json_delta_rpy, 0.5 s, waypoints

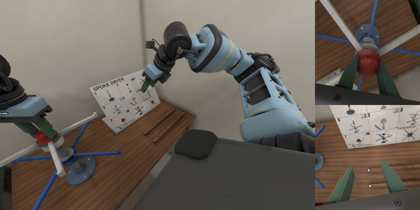R 469 -348 1084, 54 5 -84, 9 -100 0, 51. L 578 6 1029, 0 0 -100, 74 67 0, 34. Base. Head -50 38. Camera 180 -66 1297, 51 -60 -61, -76 -65 0

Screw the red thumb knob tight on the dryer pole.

{"right": {"position": {"x": -0.4, "y": -0.2, "z": 0.1}, "rotation": {"roll": 0.0, "pitch": -0.1, "yaw": 0.0}}, "left": {"position": {"x": -0.4, "y": -0.5, "z": 1.9}, "rotation": {"roll": -0.1, "pitch": -0.1, "yaw": 39.3}, "grip": 0.42}}
